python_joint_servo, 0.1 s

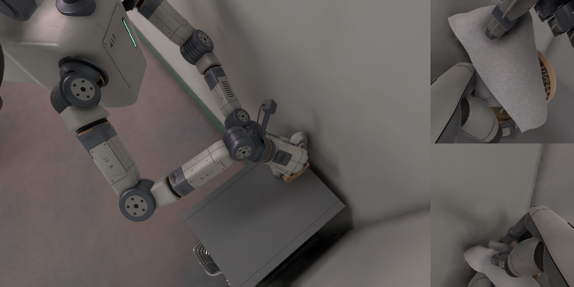R joints 42 45 -40 100 36 -60 79, 574 -165 136, 29 51 -81, 89 -46 3, 0, tips 14 36 125, 16 55 126, 6 45 63, -10 43 56, -22 42 51. L joints 47 -10 -73 49 164 38 -48, 567 -193 15, 34 -69 -63, -92 -39 -7, 21, tips 18 -22 124, 15 -72 125, 6 -45 63, -10 -43 56, -22 -41 51. Torso joints 378. Camera 440 -467 855, -12 38 -92, 99 13 -7
right.servo_j([0.733, 0.777, -0.693, 1.753, 0.621, -1.049, 1.378])
right.gripper.move(0.000)
right.move_thumb(0.014, 0.036, 0.125)
right.move_index(0.016, 0.055, 0.126)
right.move_middle(0.006, 0.045, 0.063)
right.move_ring(-0.010, 0.043, 0.056)
right.move_little(-0.022, 0.042, 0.051)
left.servo_j([0.821, -0.183, -1.281, 0.854, 2.857, 0.663, -0.838])
left.gripper.move(0.021)
left.move_thumb(0.018, -0.022, 0.124)
left.move_index(0.015, -0.072, 0.125)
left.move_middle(0.006, -0.045, 0.063)
left.move_ring(-0.010, -0.043, 0.056)
left.move_little(-0.022, -0.041, 0.051)
torso.move(0.378)

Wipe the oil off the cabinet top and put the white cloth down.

right.servo_j([0.774, 0.787, -0.767, 1.719, 0.633, -0.975, 1.265])
right.move_thumb(0.020, 0.079, 0.102)
right.move_index(0.025, 0.013, 0.100)
right.move_ring(-0.011, 0.043, 0.056)
left.servo_j([0.822, -0.183, -1.282, 0.853, 2.868, 0.666, -0.845])
left.gripper.move(0.006)
left.move_thumb(0.019, -0.056, 0.112)
left.move_index(0.020, -0.039, 0.113)
left.move_ring(-0.011, -0.043, 0.055)
left.move_little(-0.021, -0.041, 0.052)
torso.move(0.376)
